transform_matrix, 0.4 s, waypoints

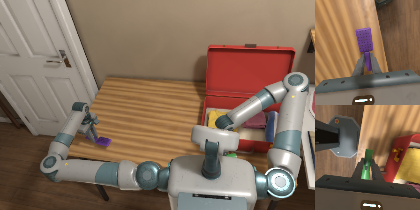R 336 -59 846, 0 0 -100, 100 -2 0, 27. L 420 668 830, 0 0 -100, -98 21 0, 21. Base. Camera -443 27 2050, 67 18 -72, 14 -98 -11
right matrix: 0.020 1.000 0.003 0.336 1.000 -0.020 0.001 -0.059 0.001 0.003 -1.000 0.846; gripper: 0.027
left matrix: -0.210 -0.978 0.004 0.420 -0.978 0.210 0.002 0.668 -0.003 -0.004 -1.000 0.830; gripper: 0.021
base: 0.000 0.000 0.000

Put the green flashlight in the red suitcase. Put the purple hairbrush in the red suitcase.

right matrix: 0.422 0.907 0.000 0.379 0.907 -0.422 0.001 -0.113 0.001 0.000 -1.000 0.923; gripper: 0.022
left matrix: -0.443 -0.897 -0.003 0.441 -0.897 0.443 -0.003 0.560 0.004 0.002 -1.000 0.910; gripper: 0.016
